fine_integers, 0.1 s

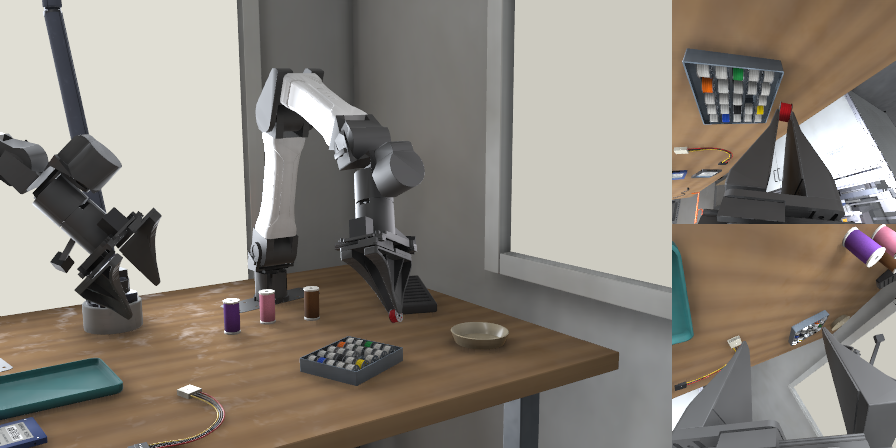R 217 -55 106, 40 57 -72, -41 81 42, 75. L 468 221 83, 34 -29 -89, 92 28 26, 11. Camera 1187 -531 376, -74 66 -16, 67 74 -2
21681,-5478,10611,-3997,24757,7300,7500,46795,22132,8323,16528,21069,-302,1091

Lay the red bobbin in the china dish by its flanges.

21676,-5470,10608,-4001,24758,7301,7500,48204,27140,8837,15574,20804,2176,883
